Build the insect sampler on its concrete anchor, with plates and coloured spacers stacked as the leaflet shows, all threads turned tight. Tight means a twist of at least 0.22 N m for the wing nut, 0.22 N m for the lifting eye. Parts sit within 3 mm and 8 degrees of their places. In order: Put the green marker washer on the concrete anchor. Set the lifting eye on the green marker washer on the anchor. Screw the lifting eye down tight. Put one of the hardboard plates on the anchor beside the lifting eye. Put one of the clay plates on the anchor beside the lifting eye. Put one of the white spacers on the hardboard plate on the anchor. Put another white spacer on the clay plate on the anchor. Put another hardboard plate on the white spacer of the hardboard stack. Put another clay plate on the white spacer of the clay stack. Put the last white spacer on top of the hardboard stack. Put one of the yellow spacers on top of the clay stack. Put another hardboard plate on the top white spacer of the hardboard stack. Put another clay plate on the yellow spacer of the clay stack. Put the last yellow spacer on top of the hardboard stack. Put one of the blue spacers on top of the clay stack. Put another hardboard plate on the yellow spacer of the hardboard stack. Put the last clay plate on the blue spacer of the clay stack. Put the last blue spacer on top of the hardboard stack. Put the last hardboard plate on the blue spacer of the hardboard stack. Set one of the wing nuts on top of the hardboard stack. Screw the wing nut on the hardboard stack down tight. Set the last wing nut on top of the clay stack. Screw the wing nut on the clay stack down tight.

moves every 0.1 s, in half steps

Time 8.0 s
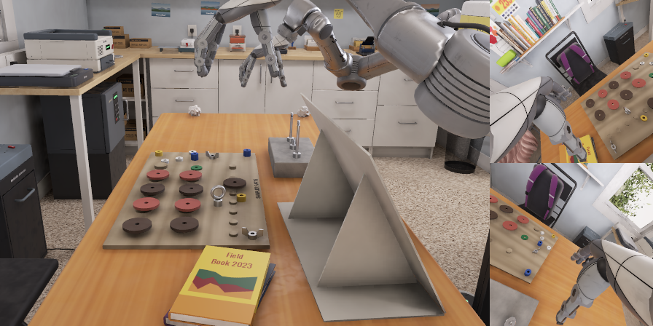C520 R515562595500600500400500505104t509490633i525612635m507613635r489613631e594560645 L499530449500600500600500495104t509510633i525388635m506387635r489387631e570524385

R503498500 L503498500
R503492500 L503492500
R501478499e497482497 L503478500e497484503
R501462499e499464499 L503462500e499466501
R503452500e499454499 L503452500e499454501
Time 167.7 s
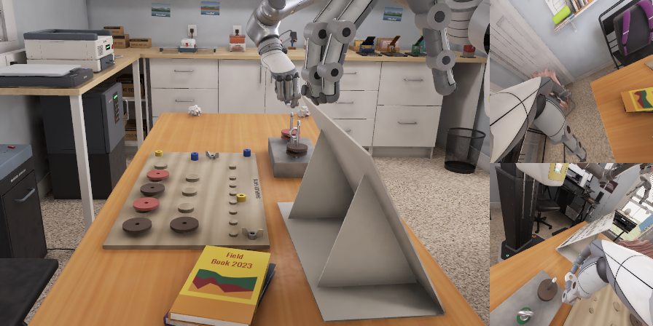C520 R532568545514599505532500405006t517535622i518568623m507548570r489546562e586484597 L531518348500600500596500529104t509510633i525388635m506387635r489387631e619512312

R517500498
hold
hold
hold
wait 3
R510508502
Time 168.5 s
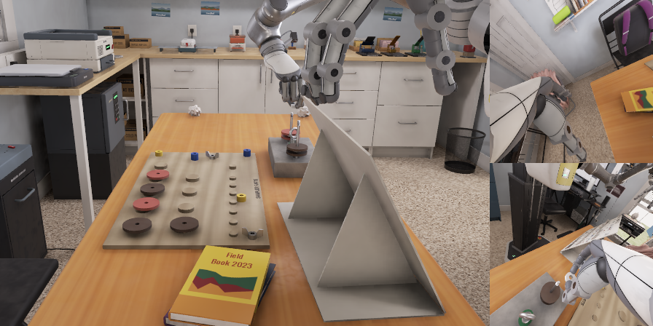C520 R534568545515599506537500407006t517535622i518568623m507548570r489546562e585484597 L531518348500600500596500529104t509510633i525388635m506387635r489387631e619512312

R518518505
R521524505
R515524505
R508522503
R504520499
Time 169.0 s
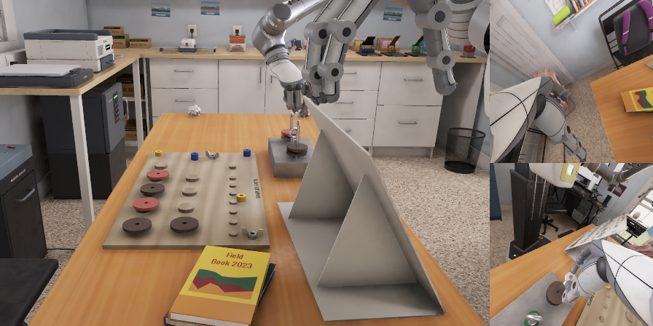C520 R537574546515599506537500407006t517535622i518568623m507548570r489546562e586485597 L531518348500600500596500529104t509510633i525388635m506387635r489387631e619512312

R501516499
R503512500e490500495
R503508500
R501504499
hold
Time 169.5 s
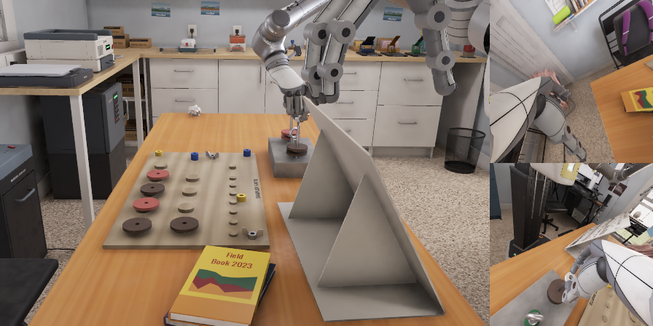C520 R537578546515599506537500407006t517535622i518568623m507548570r489546562e585485597 L531518348500600500596500529104t509510633i525388635m506387635r489387631e619512312

hold
hold
R503506497
R503516497
R503524500
R501530501t500506498i500496499
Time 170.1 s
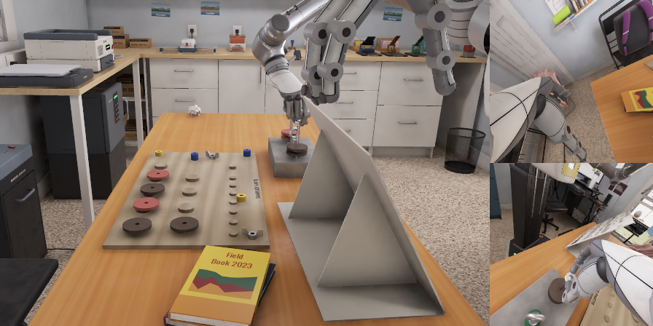C520 R537581546515599506537500407006t517535622i518568623m507548570r489546562e584487597 L531518348500600500596500529104t509510633i525388635m506387635r489387631e619512312

R501544499
R501554499
R501550499
R503540500
R504526499
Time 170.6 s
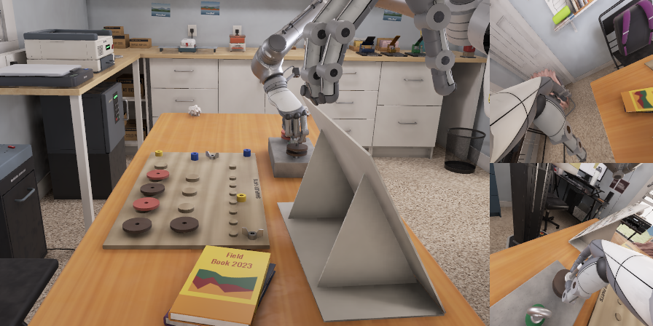C520 R537593546515599506537500407006t517536622i518568624m507548570r489546562e579492595 L531518348500600500596500529104t509510633i525388635m506387635r489387631e619512312

R504514499t500504499i501496499
Rt500501500i500499500
Rt500499500i500501500
hold
Rt500499500i500501500
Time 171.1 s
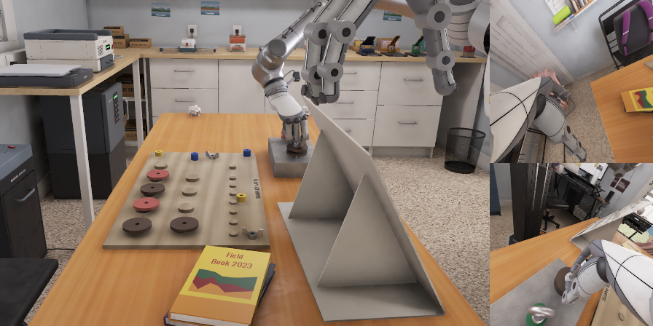C520 R537595546515599506537500407008t517534622i518569624m507548570r489546562e578493595 L531518348500600500596500529104t509510633i525388635m506387635r489387631e619512312

Ri500501500
Rt500497500i500503500
Rt499496500i499505500
hold
Ri500502500
R501496499
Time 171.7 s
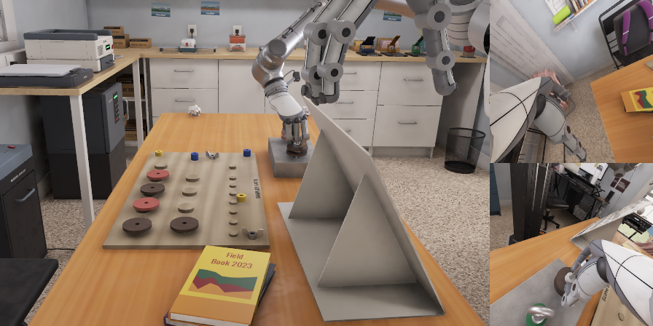C520 R537595546515599506537500407015t516530622i517574624m507548570r489546562e578493595 L531518348500600500596500529104t509510633i525388635m506387635r489387631e619512312

R503484500
R503466500t500499500i500499500m500499503r500499502
R503440500m500499506r500499505
R503422500m500500507r500499506
R501416499i500499500m500500506r500499506
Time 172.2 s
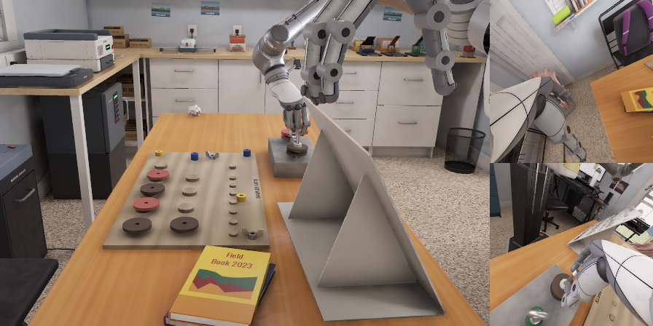C520 R537584546515599506537500407015t516529623i518573624m507547575r489544567e583488597 L531518348500600500596500529104t509510633i525388635m506387635r489387631e619512312

R501422499m500500504r500499504
R500440500m500500503
R501460499r500500501
R503480500r500500501
hold
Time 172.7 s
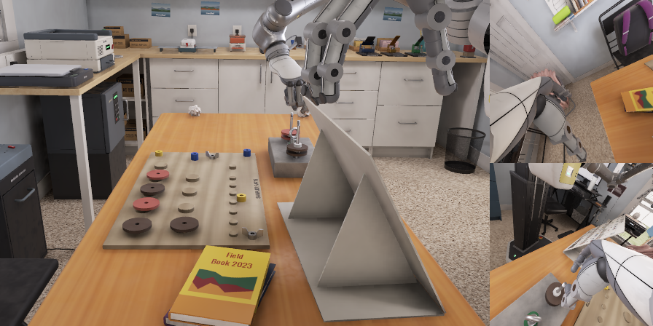C520 R537571546515599506537500407015t516529623i518573624m507547580r489543571e587483597 L531518348500600500596500529104t509510633i525388635m506387635r489387631e619512312

hold
hold
Rt500499501i500502502m500500501
Rt498493506i499510508m499501511
Rt496480512i501523512m498512535
Rt494468509i505532508m498543550
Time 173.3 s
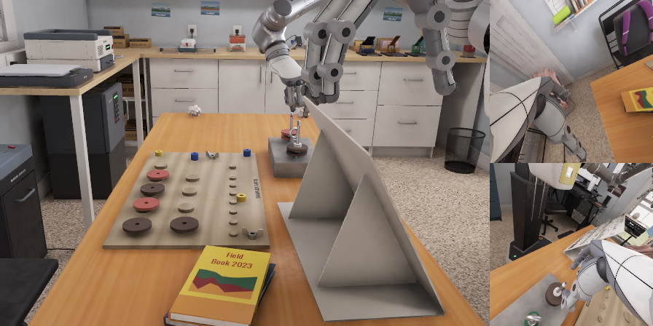C520 R537571546515599506537500407039t513516632i518591635m506551605r489543571e587483597 L531518348500600500596500529104t509510633i525388635m506387635r489387631e619512312

Rt495471504i505526502m500557542
Ri506511500m502550519
Rt499493499i504506499m502528503
Rt499496499m501512499
hold
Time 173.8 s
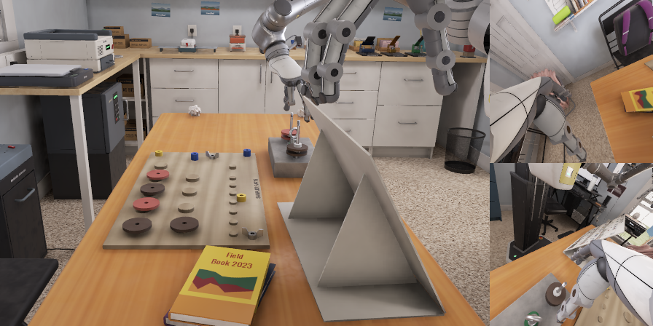C520 R537571546515599506537500407104t509491633i525612635m506612636r489543571e587483597 L531518348500600500596500529104t509510633i525388635m506387635r489387631e619512312

R497492494499498501500t501504500i501495500m500495499
R491480490500496503500t501509501i501491501m500491500
R471476478500492503500t502511500i500489500m500488500
R445482461498488504500t502511500i500490500m500489500
R426490446498484504500t502511500i500489500m500489500e418530464
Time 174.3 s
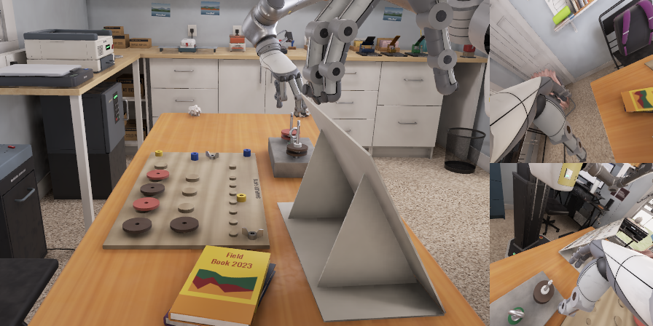C520 R531568542513599506542500409081t511502634i525600635m506600635r489543571e582486595 L531518348500600500596500529104t509510633i525388635m506387635r489387631e619512312

R416492439497482506500t502510500i500490500m500489500e413530455
R416498433497482508500t502511500i500489500m500489500e411532448
R421506429497482508500t502511500i500489500m500489500e412540443
R429518424497480508500t502511500i500489500m500489500e413540436
R440532420495480507500t501509500i500489500m500489500
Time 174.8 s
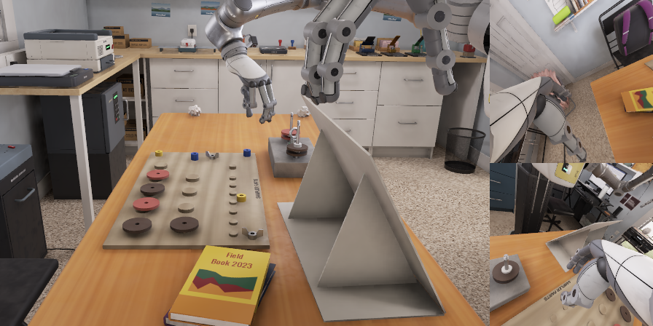C520 R507570522506600504558500419044t514520634i526581635m506580635r489543571e560494582 L531518348500600500596500529104t509510633i525388635m506387635r489387631e619512312

R451546417495482507500t501509500i500495500m500495500
R464558416497484506500t500502500i500495500m500495500
R474566418498484507500t500502500i500497500
R479568418497486508500t500499500i500499500m501500500e452546433
R483568423495488507500t500505499i500498499m500498499r500500499
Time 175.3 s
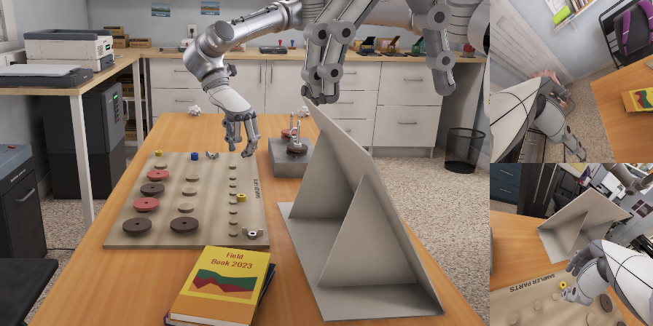C520 R498586500502600502569500428033t514525634i526574635m507575635r489543571e544506565 L531518348500600500596500529104t509510633i525388635m506387635r489387631e619512312

R487568433496488504500t500500501i500499500m500499500r500500501
R489560453498492504500t500499500i500501500m500501500r500500501
R497546476498496504500t500503500i500498500m500499500r500500499
R502528493t500502500i500499500m500499500r500500499
Rt500504500
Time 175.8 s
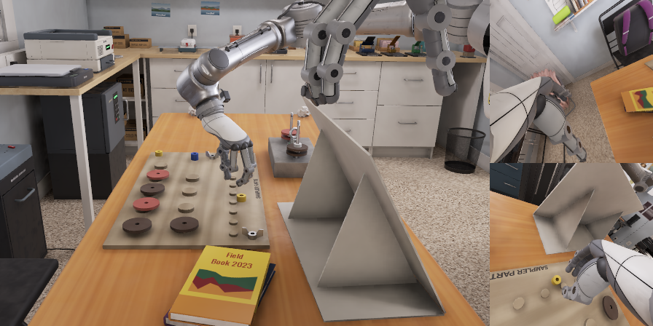C520 R496598491500600500573500432028t515528634i526573635m507573635r489543571e539516555 L531518348500600500596500529104t509510633i525388635m506387635r489387631e619513312

Rt500506499i500497500m500497500r500501497
Rt500499500i500501500m500500501r500500501
Ri500501500m500501500
hold
hold
hold
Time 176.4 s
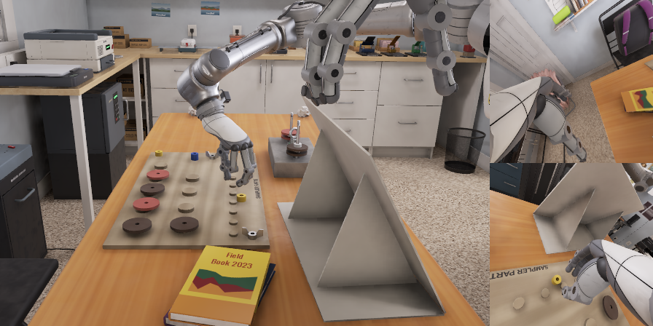C520 R496598491500600500573500432029t515528634i526573635m507573635r489543572e539516555 L531518348500600500596500529104t509510633i525388635m506387635r489387631e619513312

R507508502
R514520503
R520528504
R520530504e500512497
R513530502
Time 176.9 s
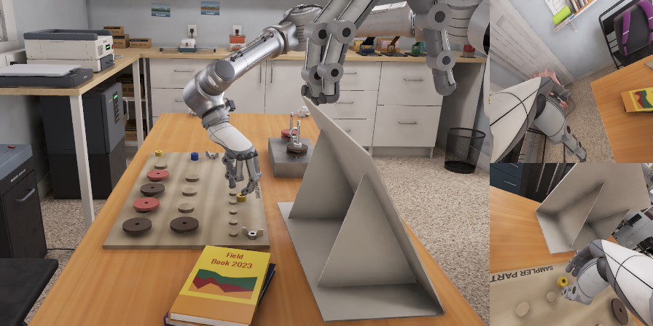C520 R500604492500600500573500432029t515528634i526573635m507573635r489543572e540518556 L531518348500600500596500529104t509510633i525388635m506387635r489387631e619512312

R507526502
R504522502
R503516500
hold
L503498500
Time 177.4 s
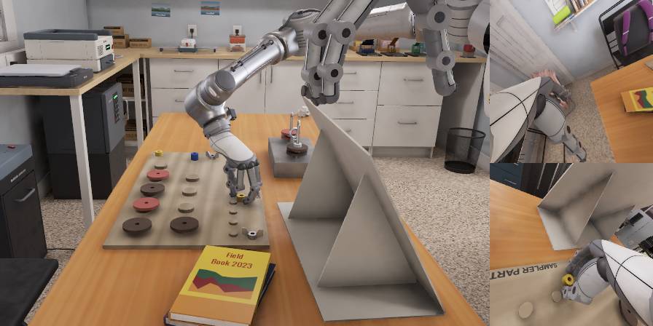C520 R500609492500600500573500432029t515528634i526573635m507573635r489543572e540521555 L531518348500600500596500529104t509510633i525388635m506387635r489387631e619512312

R503498500t500502500i500499500m500499500
Rt501505500i500496500m500496500
hold
Rt501504500i500496500m500496500
Rt501503500i500495500m500496500
Rt500503500m500496500
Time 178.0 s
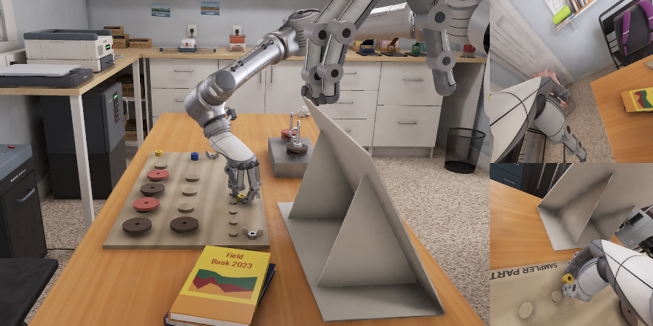C520 R500609492500600500573500432018t516534634i526568635m507568635r489543572e540521556 L531518348500600500596500529104t509510633i525388635m506387635r489387631e619512312

Rt501503500i500495500m500495500
Rt500499500i500501500m500495500
Rt500502500i500499500m500500499
Rt501507498i499497499m500499499r500500498
Rt501507498m500501499r500500497
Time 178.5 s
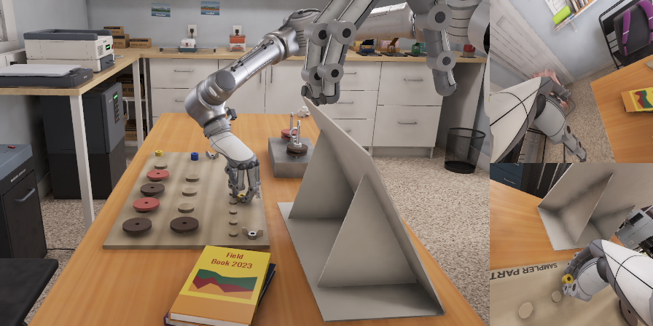C520 R500609492500600500573500432015t516534634i526566636m507565635r489543571e540521556 L531518348500600500596500529104t509510633i525388635m506387635r489387631e619512312

Rm500499500r500500497
Rt500505499i499496499m500498500r500500497
Rt500504499r500500497
Rt500505499
R501496501t500505499r500501498
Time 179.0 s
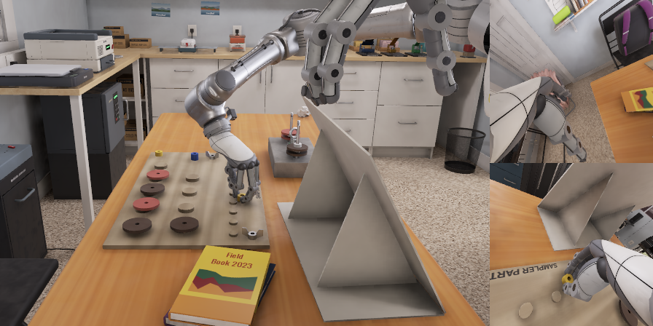C520 R500609492500600500573500432014t516535634i525566636m507565635r489543566e540521556 L531518348500600500596500529104t509510633i525388635m506387635r489387631e619512312

R501486501
R503472500
R503452503
R505438512
R517434536e514456533
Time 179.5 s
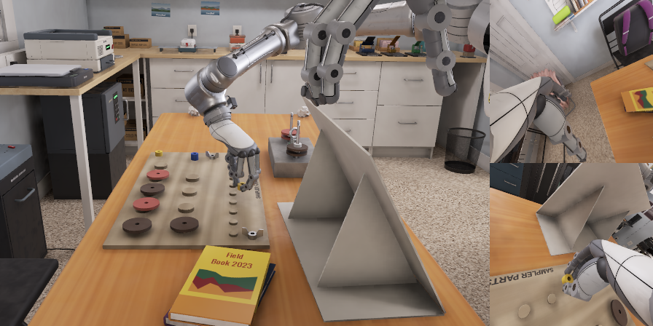C520 R500600493499600500573500432015t516535634i525566636m507565635r489544565e541516559 L531518348500600500596500529104t509510633i525388635m506387635r489387631e619512312

R527436565
R533440583499502499500t500506499r500501499
R538444588500504497500t500507498i500495499m500498499r500501498
R539448589t500508498
R538448588501502499500t500507498r500500498
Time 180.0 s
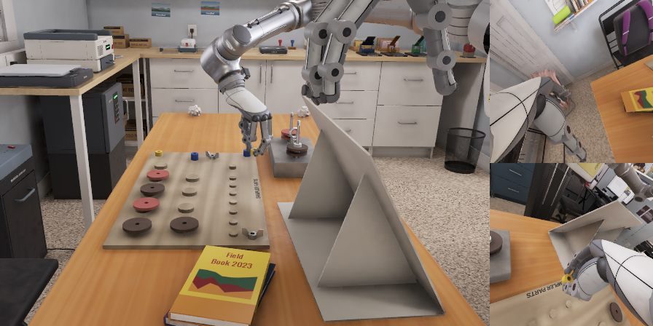C520 R508585513499600500572500430014t516535634i526566636m507565635r489545563e553504576 L531518348500600500596500529104t509510633i525388635m506387635r489387631e620512312

R537448591500502500500t500507498i499494498m500497499e552456550
R537448591t500507498
R539452592500502497500t500507498
R540460594500504497500t500507498m500498499
R539466595t500508498i499496499
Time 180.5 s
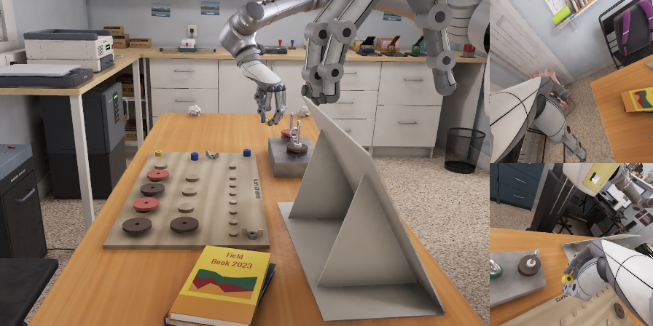C520 R518573536499600499570500429014t516535634i526565636m507564635r489545562e569493589 L531518348500600500596500529104t509510633i525388635m506387635r489387631e619512312

R540470596501502499500t500508498
R543476597501502499500t500508498
R543480599501504499500t500508498i499495498
R543488599t500508498
R541494598501502499500t500508498
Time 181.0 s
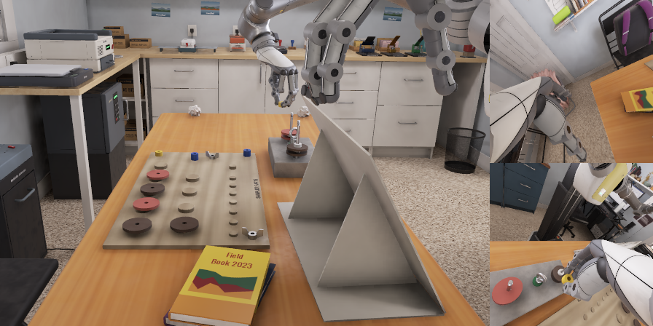C520 R528568562499600500568500427014t516535634i526566636m507564635r489545562e585485597 L531518348500600500596500529104t509510633i525388635m506387635r489387631e619512312

R539498589501502499500t500508498
R535502579501502499500t500508498
R527502559t500508498
R517500539t500508498
R511498517t500505499i499496499m500499500
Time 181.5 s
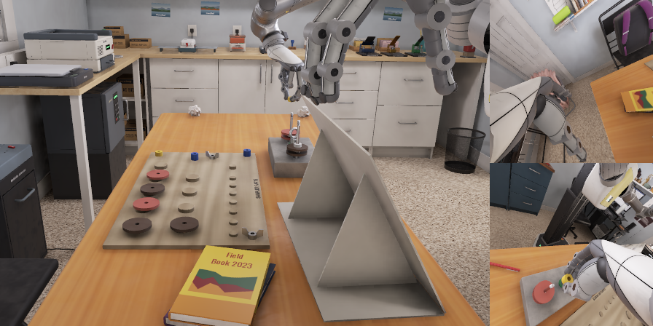C520 R535568580500600500567500426014t516535634i526566635m507564635r489545562e593481599 L531518348500600500596500529104t509510633i525388635m506387635r489387631e619512312

Rt500505499r500500501
Rt500506499
R501498499t500506498r500500502
hold
Rt500505498
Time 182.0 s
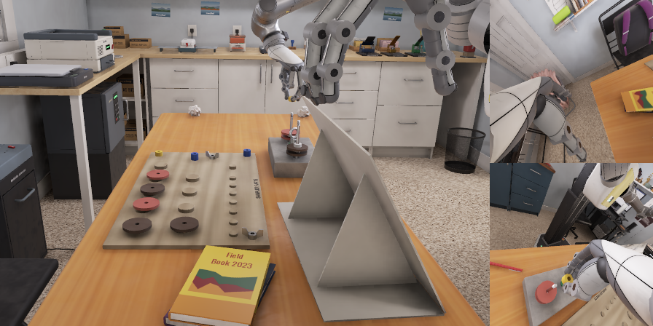C520 R535568581500600500567500426014t516535634i526566636m507565635r489545564e593481599 L531518348500600500596500529104t509510633i525388635m506387635r489387631e619512312

hold
hold
R504510504
R505520509
R507526510
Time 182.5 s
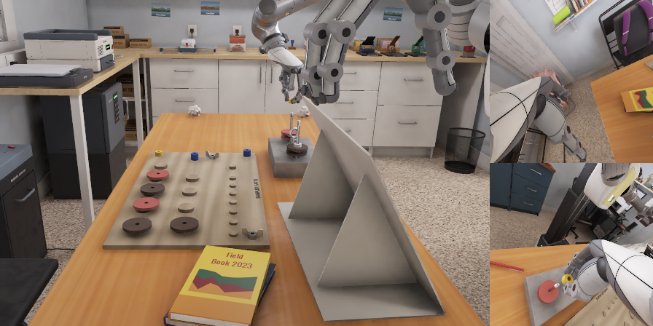C520 R536570582500600500567500426014t516535634i526566636m507565635r489545564e592482599 L531518348500600500596500529104t509510633i525388635m506387635r489387631e619512312

R504524507
R503520503
R503518500
R503514497
R503512497
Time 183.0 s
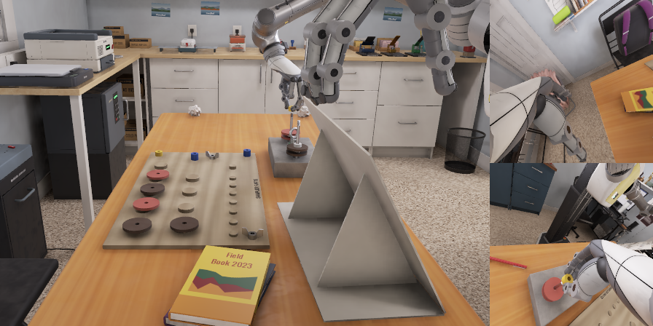C520 R536576583500600500567500426014t516535634i526566636m507565635r489545564e591484599 L531518348500600500596500529104t509510633i525388635m506387635r489387631e619512312

R501508499
R503506500
hold
Rt500505499
hold
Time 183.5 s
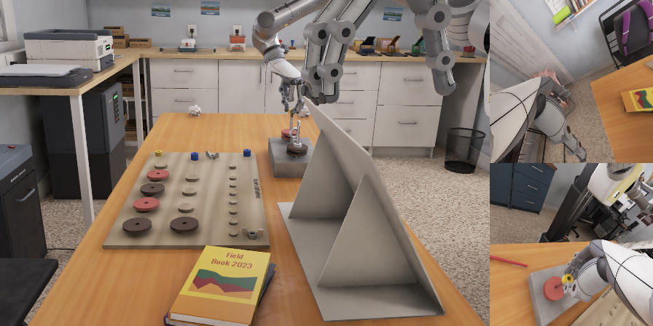C520 R536578583500600500567500426014t516535634i526566636m507565635r489545564e590484599 L531518348500600500596500529104t509510633i525388635m506387635r489387631e619512312

hold
R501506499
R501518499
R501530499
R503538500
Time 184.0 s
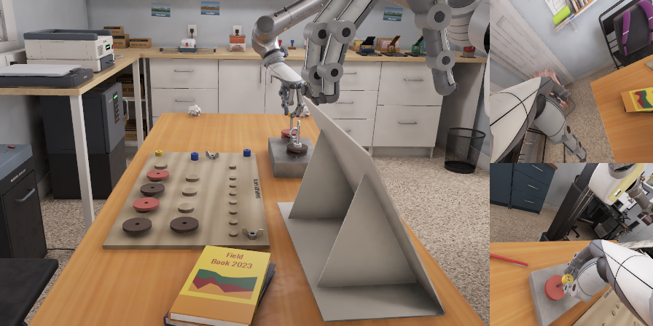C520 R536582583500600500567500426014t516535634i526566636m507565635r489545564e589486599 L531518348500600500596500529104t509510633i525388635m506387635r489387631e619512312

R503546500
R501546499
R501534499
R503518500t500504499i500497499
Rt500501500i500499500m500499500e490500495
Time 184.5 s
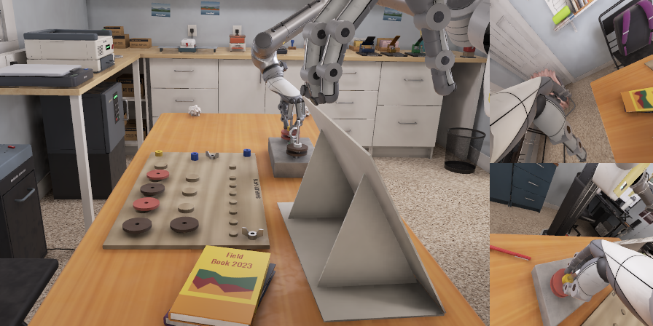C520 R536592583500600500567500426014t516535634i526566636m507565635r489545564e585491598 L531518348500600500596500529104t509510633i525388635m506387635r489387631e619512312

Rt500499500i500501500m500501500
hold
Rt500499500i500501500m500501500
Rt500499500i500501500m500501500
R503498497t499497500i500503500m500504500
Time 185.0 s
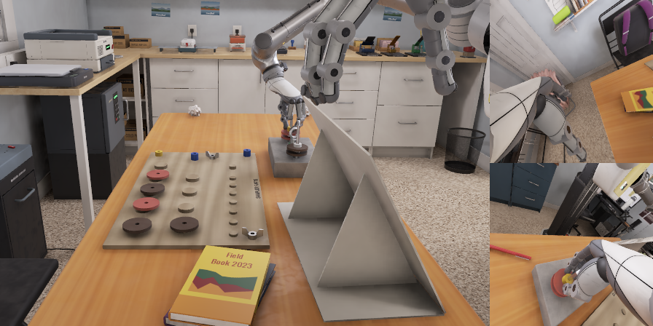C520 R536592584500600500567500426018t516533634i526568636m507566636r489545564e585490598 L531518348500600500596500529104t509510633i525388635m506387635r489387631e619512312

Rt499495500i500505500m500508500r500499502
R501498499t499496500m500506500r500499504
Rr500499505
Rr500499504
Rr500499503
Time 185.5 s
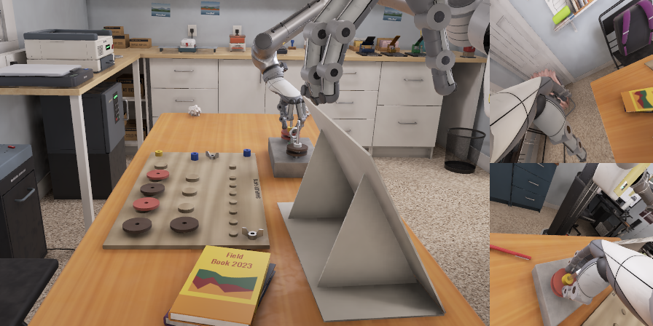C520 R536592583500600500567500426028t515529634i526573636m507573636r489544569e585490598 L531518348500600500596500529104t509510633i525388635m506387635r489387631e619512312

R503494497
R503480497
R503460500
R503430500
R500410494500502500500t500499500i499501500m500501500
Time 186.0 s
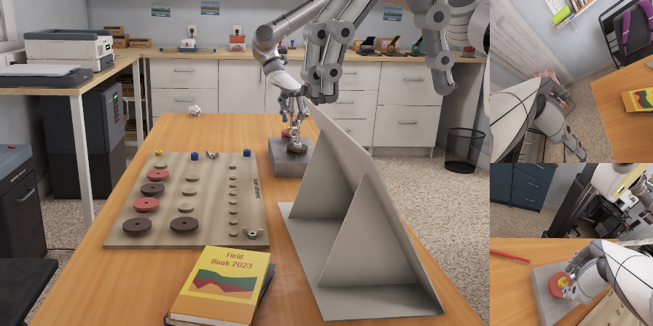C520 R536584583500600500567500426028t515528634i526573636m507573636r489543571e588487598 L531518348500600500596500529104t509510633i525388635m506387635r489387631e619512312

R491406476500504500500t499496500i499505500m500504500
R476414451500508500500t499492500i500508500m500508500
R463442425499510499500t498490500i500510500m500510500
R453472408499512499500t498489500i500511500m500511500
R447490399499514499500t498489500i500511500m500511500
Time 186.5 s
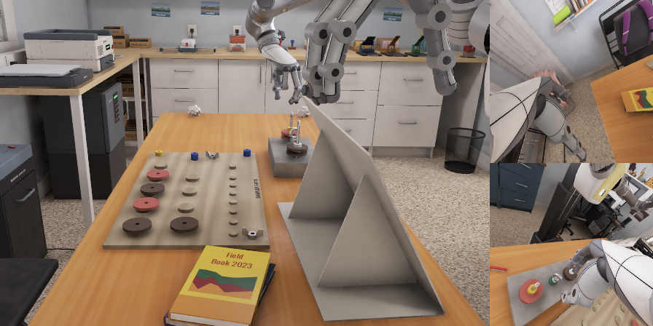C520 R529567569500600500562500422050t513518634i525584636m507584636r489543571e588483598 L531518348500600500596500529104t509510633i525388635m506387635r489387631e619512312

R449496397499514501500
R450500399499514501500
R452506398499514501500
R450512399499514501500e440524471
R450516399499514501500e435524465
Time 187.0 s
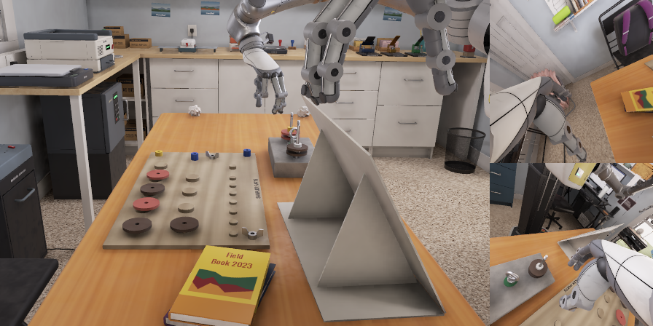C520 R516568544501600500552500414065t512511634i526591636m507591636r489543571e575489592 L531518348500600500596500529104t509510633i525388635m506387635r489387631e619512312

R449520400499514501500
R450524399499514501500
R452526400500514503500
R450526402500514503500
R450528402500514503500e436528442
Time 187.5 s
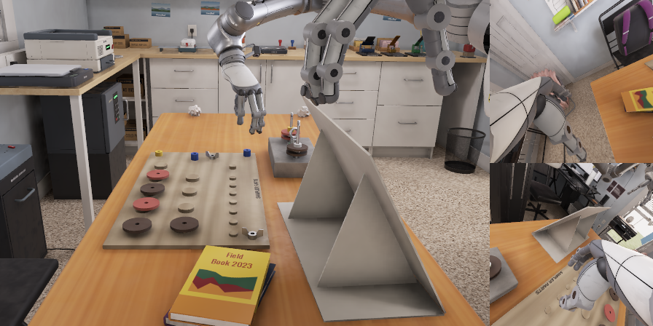C520 R502575518501600501541500409065t512510634i526592636m507591636r489543571e559497581 L531518348500600500596500529104t509510633i525388635m506387635r489387631e619512312

R452528400497514503500
R452526400498514504500
R452526400500514503500
R450526402500514503500
R450528402499514501500e447532421
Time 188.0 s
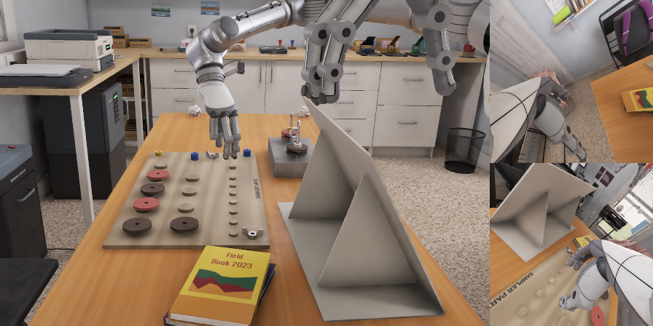C520 R490581495501600501531500405065t512510634i526592636m507591636r489543571e544505565 L531518348500600500596500529104t509510633i525388635m506387635r489387631e619512312

R450528402499514501500e450528413
R452528403500514503500
R452526400500514503500
R453528405500514503500
R457530412498512504500
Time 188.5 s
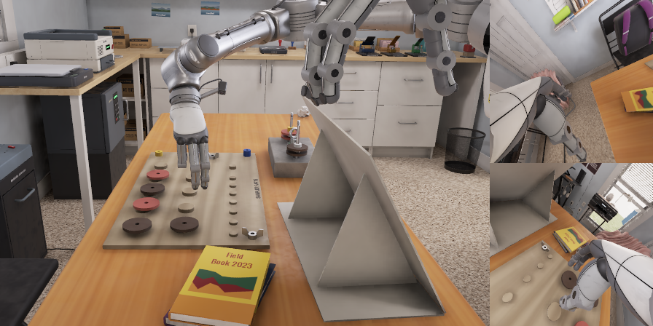C520 R476589467502600500517500402065t512510634i526592636m507591636r489543571e533512542 L531518348500600500596500529104t509510633i525388635m506387635r489387631e619512312

R463534425498510504500
R478536452500508503500e486526431
R489532480
R497518497
R501508501
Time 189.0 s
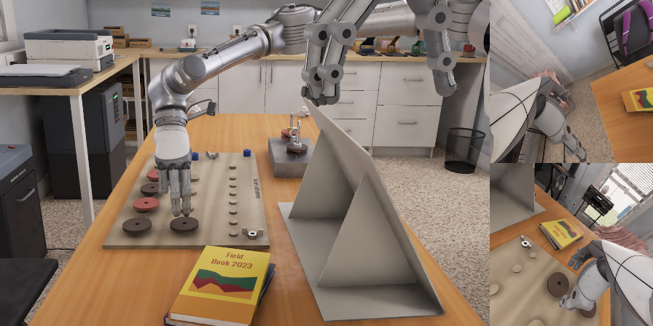C520 R470597456501600500512500401065t512510634i526592636m507592636r489543571e531518529 L531518348500600500596500529104t509510633i525388635m506387635r489387631e620512312

hold
R503498500
hold
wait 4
R503498503
hold
